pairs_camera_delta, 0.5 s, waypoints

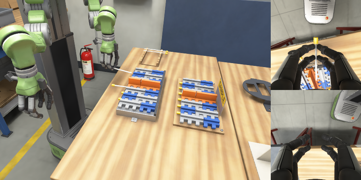R -342 70 684, -3 82 58, 24 -55 80, 31, tips 19 -24 147, 18 24 147, -18 23 147, -18 -24 146. L -132 -124 1002, -2 81 59, 46 -51 72, 2, tips 19 9 146, 18 -9 146, -18 -8 147, -18 10 147. Base. Camera 1434, 3 -82 -58

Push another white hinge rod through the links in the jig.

R: position x=+0 y=+0 z=+0 grip=-1 index index_x=+0 index_y=-1 index_z=+0 middle middle_x=+0 middle_y=+0 middle_z=+0 ring ring_x=+0 ring_y=+1 ring_z=+0 | L: position x=-31 y=+55 z=+10 rotation rx=+0.1 ry=-11.9 rz=-7.9 grip=-2 thumb thumb_x=+0 thumb_y=-4 thumb_z=-2 index index_x=+0 index_y=+6 index_z=-2 middle middle_x=+0 middle_y=+7 middle_z=-3 ring ring_x=+0 ring_y=-7 ring_z=-3 | base forward=+0 left=+0 turn_left=+0.0
